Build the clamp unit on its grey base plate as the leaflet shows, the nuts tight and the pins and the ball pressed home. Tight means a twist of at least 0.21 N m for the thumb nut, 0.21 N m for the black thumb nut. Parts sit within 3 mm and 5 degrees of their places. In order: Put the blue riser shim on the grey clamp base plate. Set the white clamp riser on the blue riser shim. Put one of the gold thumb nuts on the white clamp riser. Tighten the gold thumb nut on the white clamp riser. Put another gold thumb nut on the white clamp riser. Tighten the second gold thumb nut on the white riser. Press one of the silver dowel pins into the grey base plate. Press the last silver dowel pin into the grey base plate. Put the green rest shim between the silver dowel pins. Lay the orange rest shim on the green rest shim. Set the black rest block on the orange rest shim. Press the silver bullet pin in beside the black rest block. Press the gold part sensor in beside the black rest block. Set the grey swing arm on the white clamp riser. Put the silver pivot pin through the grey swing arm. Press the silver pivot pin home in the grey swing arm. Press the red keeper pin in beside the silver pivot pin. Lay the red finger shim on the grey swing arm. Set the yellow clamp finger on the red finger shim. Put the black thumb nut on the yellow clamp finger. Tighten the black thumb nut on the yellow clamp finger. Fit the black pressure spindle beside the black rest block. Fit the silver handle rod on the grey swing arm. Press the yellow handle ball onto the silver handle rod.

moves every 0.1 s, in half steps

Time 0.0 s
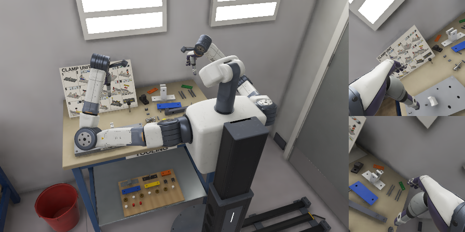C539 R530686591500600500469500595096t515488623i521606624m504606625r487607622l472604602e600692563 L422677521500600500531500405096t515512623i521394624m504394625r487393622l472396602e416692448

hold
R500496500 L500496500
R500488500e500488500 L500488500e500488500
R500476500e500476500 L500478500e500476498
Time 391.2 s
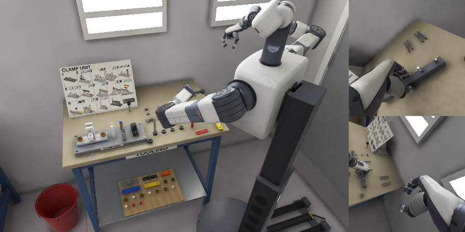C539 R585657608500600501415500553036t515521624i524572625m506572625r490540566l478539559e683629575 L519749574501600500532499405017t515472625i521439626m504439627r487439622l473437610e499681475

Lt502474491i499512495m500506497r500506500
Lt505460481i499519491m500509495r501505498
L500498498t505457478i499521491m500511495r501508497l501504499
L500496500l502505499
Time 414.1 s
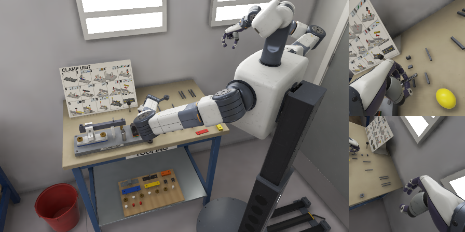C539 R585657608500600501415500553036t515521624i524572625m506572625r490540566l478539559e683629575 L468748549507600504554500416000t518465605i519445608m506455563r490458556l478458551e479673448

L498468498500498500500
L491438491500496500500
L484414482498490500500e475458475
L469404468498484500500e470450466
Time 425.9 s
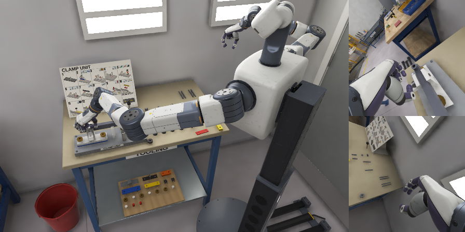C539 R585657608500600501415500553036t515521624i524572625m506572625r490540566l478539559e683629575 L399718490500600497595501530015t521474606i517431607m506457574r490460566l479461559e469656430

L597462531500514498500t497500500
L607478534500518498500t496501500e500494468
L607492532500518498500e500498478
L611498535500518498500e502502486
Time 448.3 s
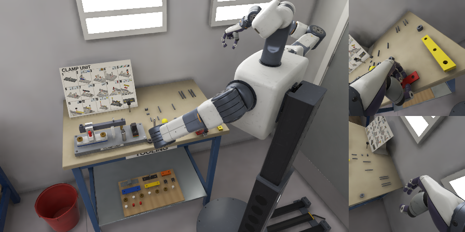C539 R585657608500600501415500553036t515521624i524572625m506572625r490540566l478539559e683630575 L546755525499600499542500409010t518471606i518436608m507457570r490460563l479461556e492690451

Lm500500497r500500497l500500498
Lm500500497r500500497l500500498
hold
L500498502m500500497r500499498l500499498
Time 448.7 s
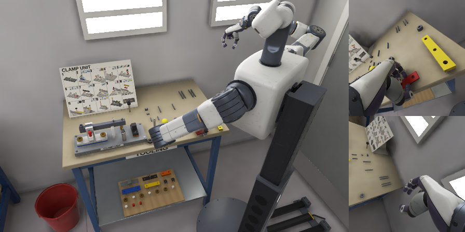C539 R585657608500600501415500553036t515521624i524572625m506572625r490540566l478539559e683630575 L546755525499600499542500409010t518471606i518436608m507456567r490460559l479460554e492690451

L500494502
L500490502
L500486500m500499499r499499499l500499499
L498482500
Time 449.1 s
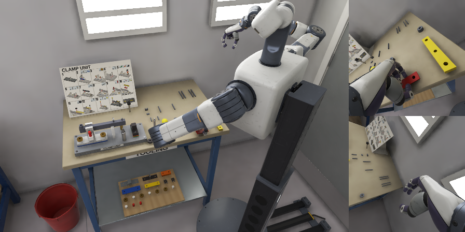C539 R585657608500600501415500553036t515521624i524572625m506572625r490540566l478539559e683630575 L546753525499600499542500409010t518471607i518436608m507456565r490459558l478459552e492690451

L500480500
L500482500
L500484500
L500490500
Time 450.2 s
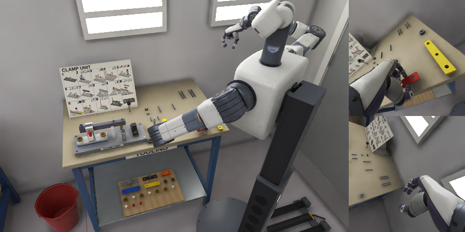C539 R585657608500600501415500553036t515521624i524572625m506572625r490540566l478539559e683630575 L545748525499600499542500409010t518471607i518436608m507456564r490458557l478459552e491689451

L474450499500502500500e470468495
L454434495500502498500e455452485
L431430490500502498500e444440465
L415440488500504498500e444438447
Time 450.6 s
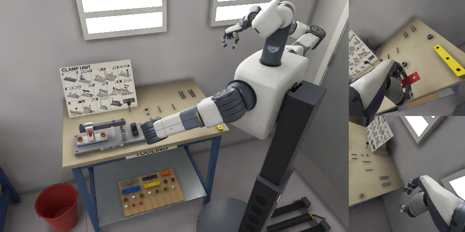C539 R585657608500600501415500553036t515521624i524572625m506572625r490540566l478539559e683630575 L537736524500600500541500409010t518471607i518436608m507456564r490458557l478459552e483680448

L403448487500504496500e445432435
L399456487
L395462488500502496500
L395468488498504496500
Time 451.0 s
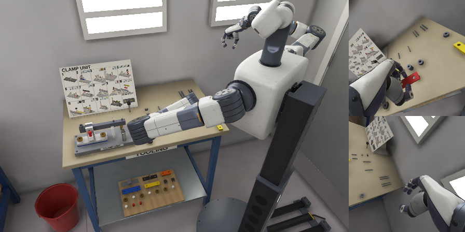C539 R585657608500600501415500553036t515521624i524572625m506572625r490540566l478539559e683630575 L516727522502600500538499408010t518471607i518436608m507456564r490458557l478459552e473667434

L391470486
L391472486500504498500e481440435
L393472486500504496500e486442442
L393472486500504496500e492448449
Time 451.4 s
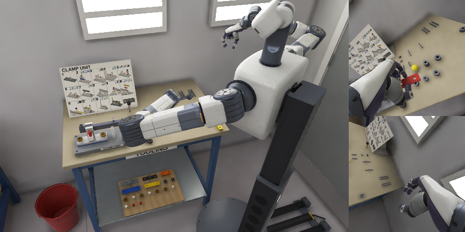C539 R585657608500600501415500553036t515521624i524572625m506572625r490540566l478539559e683630575 L494721519504600499536498407010t518471607i518436608m507456564r490458557l478459552e469655421

L393472488e495456457
L391472488500502498500e496458463
L393472486500504496500
L391472486500504496500
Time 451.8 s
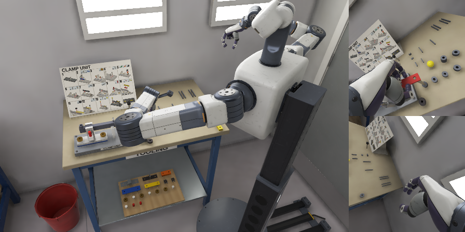C539 R585657608500600501415500553036t515521624i524572625m506572625r490540566l478539559e683630575 L472715516507600500534497406010t518471607i518436608m507456564r490458557l478459552e468646413

L393472486500504496500
L393472488
L393474488500504498500
L395480486500504498500
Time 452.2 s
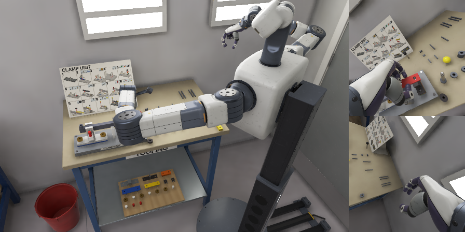C539 R585657608500600501415500553036t515521624i524572625m506572625r490540566l478539559e683630575 L450709513509600500531497405010t518471607i518436608m507456564r490458557l478459552e468643411

L403490487500504498500
L417502489500502498500
L438518493500502498500
L458528495
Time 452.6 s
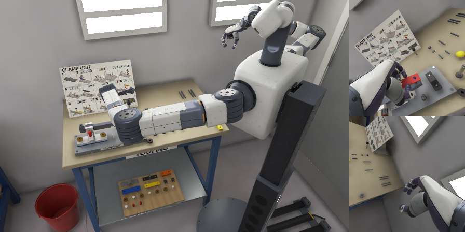C539 R585657608500600501415500553036t515521624i524572625m506572625r490540566l478539559e683630575 L433709511511599500529496404010t518471607i518436608m507456564r490458557l478459552e468645415

L480528498
L492520497
L500510500
hold
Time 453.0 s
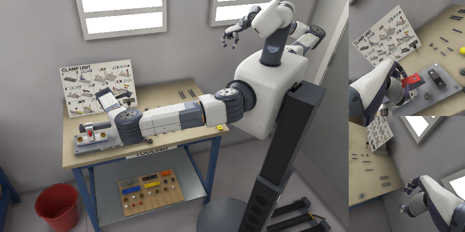C539 R585657608500600501415500553036t515521624i524572625m506572625r490540566l478539559e683630575 L430713510511599500529497404010t518471607i518436608m507456564r490458557l478459552e468647417

hold
hold
hold
L500500500502500496500
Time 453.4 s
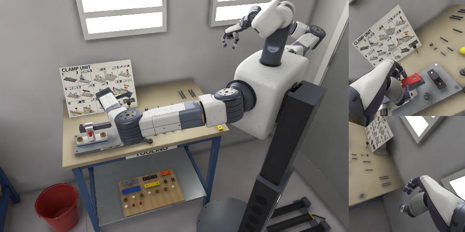C539 R585657608500600501415500553036t515521624i524572625m506572625r490540566l478539559e683630575 L430714511511599500529497404010t518471607i518436608m507456564r490458557l478459552e468647417

L498500500505500492500
L498500498505500489500e500504504
L498500500506500487500
L500500500508500485500
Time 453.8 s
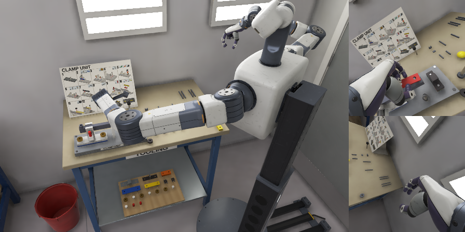C539 R585657608500600501415500553036t515521624i524572625m506572625r490540566l478539559e683629575 L430714511519598504529498404010t518471607i518436608m507456564r490458557l478459552e468648417

L500500500508500485500
L498500498508500485500
L498500500508500485500
L498500500508500485500
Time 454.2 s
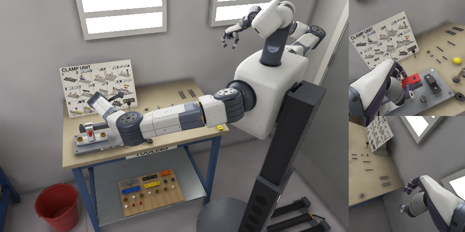C539 R585657608500600501415500553036t515521624i524572625m506572625r490540566l478539559e683629575 L431714511528595509529500404010t518471607i518436608m507456564r490458557l478459552e468651418

L500502500506500487500
L500502500503500490500
L500500500503500494500
hold
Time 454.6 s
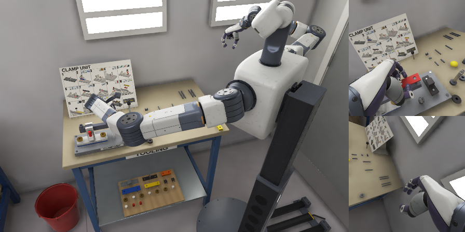C539 R585657608500600501415500553036t515521624i524572625m506572625r490540566l478539559e683629575 L431714511536593512529501404010t518471607i518436608m507456564r490458557l478459552e469653420

hold
hold
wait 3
L500502498
L498504498
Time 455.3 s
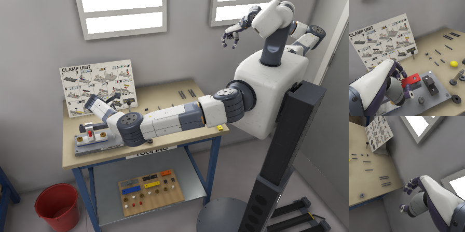C539 R585657608500600501415500553036t515521624i524572625m506572625r490540566l478539559e683629575 L431714511536593512529501404010t518471607i518436608m507456564r490458557l478459552e469653420

L498506498500502498500
L500506500
L500506500
L500506502
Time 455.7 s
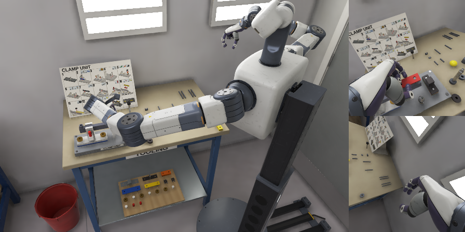C539 R585657608500600501415500553036t515521624i524572625m506572625r490540566l478539559e683629575 L431715510536592512528501404010t518471607i518436608m507456564r490458557l478459552e469654420

L500506500
L502506500
hold
hold
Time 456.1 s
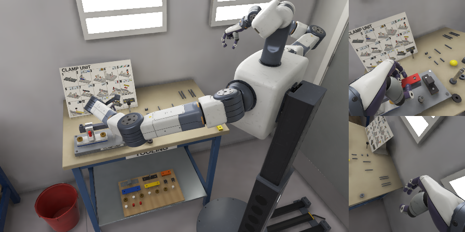C539 R585657608500600501415500553036t515521624i524572625m506572625r490540566l478539559e683629575 L431716510536592512528501404010t518471607i518436608m507456564r490458557l478459552e469654421

Lt501497498i500505499r500499500
hold
hold
L500502500
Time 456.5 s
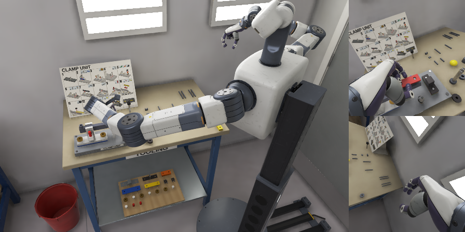C539 R585657608500600501415500553036t515521624i524572625m506572625r490540566l478539559e683629575 L431716510536592512528501404010t519471606i517436609m507456564r490458557l478459552e469654421

L498506500
L498508502
L500508502498500498500
L500508502
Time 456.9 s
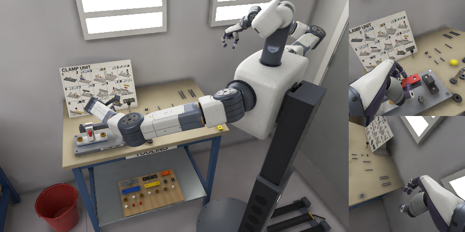C539 R585657608500600501415500553036t515521624i524572625m506572625r490540566l478539559e683629575 L431718511537592511528500404010t519471606i517436609m507456564r490458557l478459552e469655422

L500508500
L500508500
L500506500
hold
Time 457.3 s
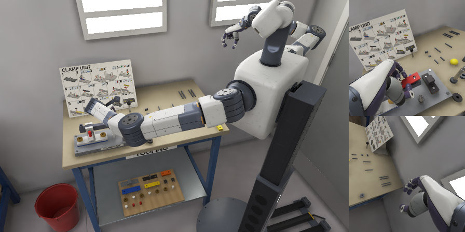C539 R585657608500600501415500553036t515521624i524572625m506572625r490540566l478539559e683629575 L431719511537592511528500404010t519471606i517436609m507456564r490458557l478459552e469656422

hold
hold
Lt499498499i501505497
L500500500
L500500500500502500500
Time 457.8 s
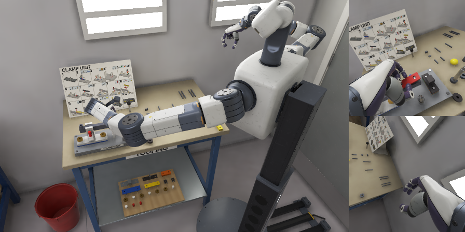C539 R585657608500600501415500553036t515521624i524572625m506572625r490540566l478539559e683629575 L431719511537592511528500404010t519471607i518437608m507456564r490458557l478459552e469656422

L500500500500504500500
hold
L500500500500504500500
hold
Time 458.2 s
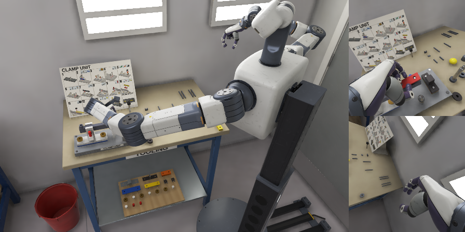C539 R585657608500600501415500553036t515521624i524572625m506572625r490540566l478539559e683629575 L431719511538592510526500403010t519471607i518437608m507456564r490458557l478459552e469656423

L500500500500502500500
L500498500500502500500
L500498500500504500500
hold
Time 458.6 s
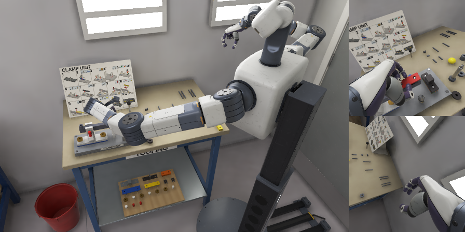C539 R585657608500600501415500553036t515521624i524572625m506572625r490540566l478539559e683629575 L431719511538592509524500403010t519471607i518437608m507456564r490458557l478459552e469656424

hold
hold
L500500500502500502500
hold
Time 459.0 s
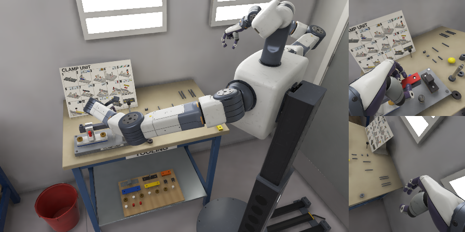C539 R585657608500600501415500553036t515521624i524572625m506572625r490540566l478539559e683629575 L431719511537592509523501403010t519471607i518437608m507456564r490458557l478459552e469656424

L500500498502500504500
L500500500502500504500
L500500500502500504500
L502500500502500502500
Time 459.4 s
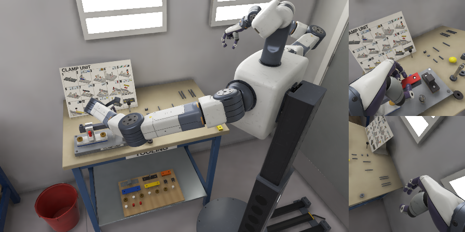C539 R585657608500600501415500553036t515521624i524572625m506572625r490540566l478539559e683629575 L430719511535593510523502403010t519471607i518437608m507456564r490458557l478459552e469656423

L500500498504500502500
L500500500504500504500
Le499492494
L500500500502500504500
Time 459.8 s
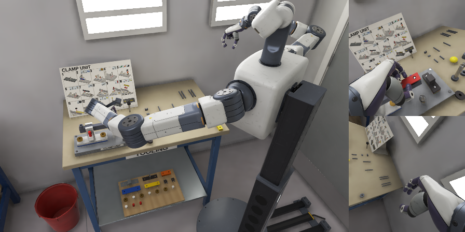C539 R585657608500600501415500553036t515521624i524572625m506572625r490540566l478539559e683630575 L431719511533594512523505403010t519471607i518437608m507456564r490458557l478459552e469656421

L500500500
L502500498502500504500
hold
L500500500502498502500
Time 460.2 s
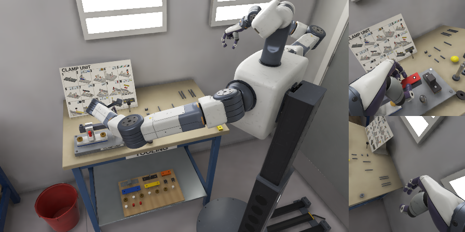C539 R585657608500600501415500553036t515521624i524572625m506572625r490540566l478539559e683630575 L431719511530594513523506403010t519471607i518437608m507456564r490458557l478459552e469655420

L500502500502500502500t498498498
L500500500502500504500
L500500500502500504500
L500500500504500504500
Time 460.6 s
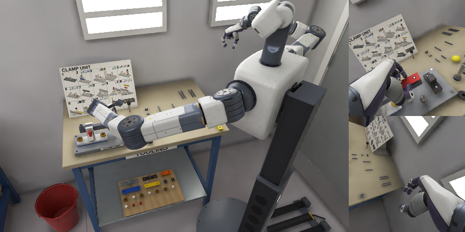C539 R585657608500600501415500553036t515521624i524572625m506572625r490540566l478539559e683630575 L430719511528595514523508403010t518471607i518437608m507456564r490458557l478459552e469656418

hold
L500500500502500502500
hold
hold
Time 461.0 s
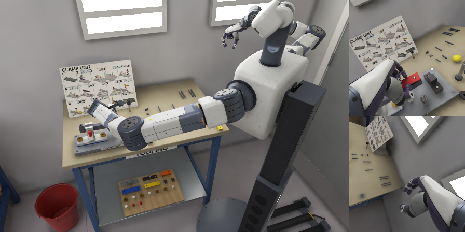C539 R585657608500600501415500553036t515521624i524572625m506572625r490540566l478539559e683630575 L430719511526595516523510403010t518471607i518437608m507456564r490458557l478459552e470656417

hold
L500504500498500500500
L500508500496500498500
L500512500494498497500
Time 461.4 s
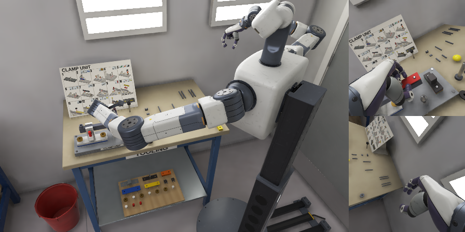C539 R585657608500600501415500553036t515521624i524572625m506572625r490540566l478539559e683630575 L430720511527595515523508403010t518471607i518437608m507456564r490458557l478459552e470656418

L500514500494498497500
L500512500494500497500
L500498500500500500500
L500498500500500500500
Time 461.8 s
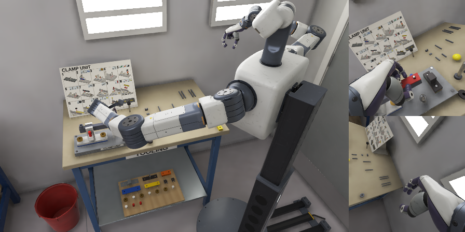C539 R585657608500600501415500553036t515521624i524572625m506572625r490540566l478539559e683630575 L431721511528595512524505403010t518471607i518437608m507455563r490458557l478459552e469656420

hold
hold
hold
hold
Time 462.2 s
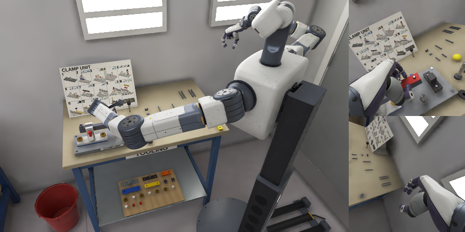C539 R585657608500600501415500553036t515521624i524572625m506572625r490540566l478539559e683630575 L430721511528595512524505403010t518471607i518437608m507455564r490458557l478459552e469656419

Lt500499499i501503499
L500500500498500498500t500499500i500501500
Lt500502500i500498500
Lt499505501i499496500
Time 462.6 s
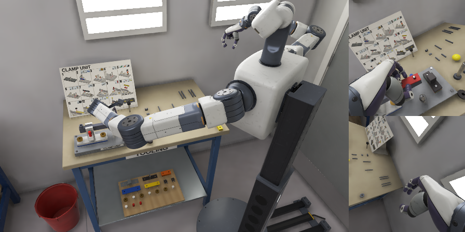C539 R585657608500600501415500553036t515521624i524572625m506572625r490540566l478539559e683630575 L431721511529595511524504403011t518472607i518436608m507455564r490458557l478459552e469656420

Lt499508500i499491500m500500502r500501501l500501501
Lt499505499m500502504r500500503l501502503
Lm500503506r500500504l501502503
Li500499499m499500510r500501503l501501505
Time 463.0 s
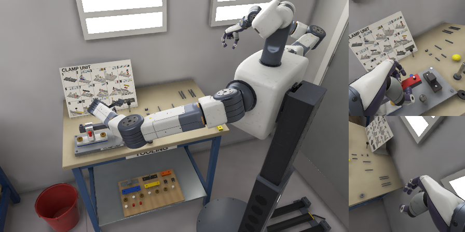C539 R585657608500600501415500553036t515521624i524572625m506572625r490540566l478539559e683630575 L431720511528595512524505403021t516478606i517428608m507458567r490458560l479461554e469655420

Lm499499510r500500502
Lm499498509r500500502l500500503
L500504500m500498508r500500502l500500502
L500498500m500498507r500500502l500500502
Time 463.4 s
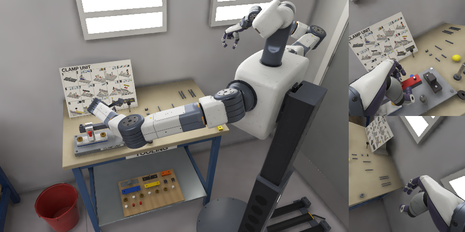C539 R585657608500600501415499553036t515521624i524572625m506572625r490540566l478539559e683630575 L431719511528595512524505403021t516478606i517428607m506457574r490459563l478461558e469655419

L500492500m500498506r500500502
L500482500
L500474500m500499499r500501501
L500478498m500501496
